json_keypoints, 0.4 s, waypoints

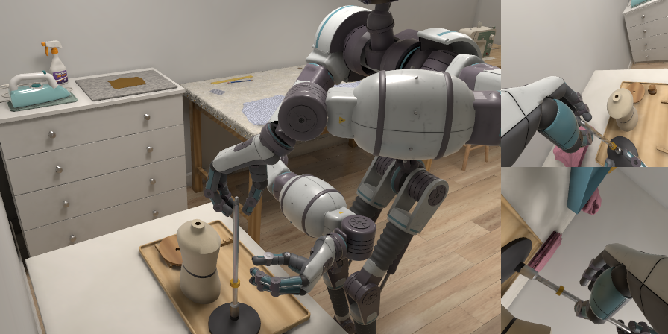R 629 352 176, 87 -49 1, 49 87 0, 32, tips 21 32 153, 30 84 155, 6 84 154. L 674 332 342, -1 -1 -100, -82 57 0, 17, tips 21 -39 153, 34 -77 155, 9 -77 154. Camera 977 1015 833, -38 -79 -48, -91 42 3
{"right": {"points": [524.8, 411.4, 174.9, 616.2, 329.5, 175.9, 642.0, 374.7, 176.0], "thumb": [21.1, 31.9, 153.1], "index": [29.5, 84.4, 154.7], "middle": [5.8, 84.3, 154.5]}, "left": {"points": [675.9, 333.4, 462.1, 659.1, 342.2, 342.2, 689.7, 321.2, 342.1], "thumb": [21.4, -39.2, 153.1], "index": [33.6, -76.5, 154.7], "middle": [8.9, -76.9, 154.4]}}

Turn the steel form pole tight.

{"right": {"points": [525.2, 411.3, 175.7, 616.5, 329.2, 176.7, 642.4, 374.6, 176.8], "thumb": [21.3, 32.6, 153.1], "index": [29.5, 84.3, 154.7], "middle": [5.7, 84.5, 154.5]}, "left": {"points": [675.0, 331.3, 463.7, 656.2, 331.2, 343.7, 693.0, 326.9, 343.7], "thumb": [21.9, -38.5, 153.5], "middle": [8.9, -76.8, 154.4]}}
